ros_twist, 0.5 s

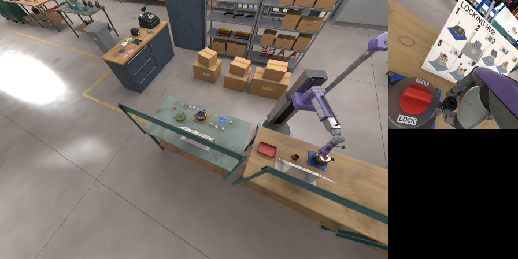R 727 38 145, 0 1 -100, 82 -57 -1, 20, tips 14 29 122, 24 64 123, 7 65 123, -8 29 64, -17 31 57. Base. Camera 1362 -1116 1626, -45 -16 -88, -17 98 -9

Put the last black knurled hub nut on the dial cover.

twist: {linear: {x: 0.001, y: 0.000, z: 0.001}, angular: {x: -0.02, y: 0.00, z: -2.00}}
gripper: {position: 0.005}
thumb: {thumb_x: 0.002, thumb_y: 0.000, thumb_z: 0.000}
index: {index_x: 0.000, index_y: 0.000, index_z: 0.000}
middle: {middle_x: 0.000, middle_y: 0.000, middle_z: 0.000}
ring: {ring_x: 0.000, ring_y: 0.000, ring_z: 0.000}
little: {little_x: 0.000, little_y: 0.000, little_z: 0.000}
cmd_vel: {linear: {x: 0.000, y: 0.000}, angular: {z: 0.000}}
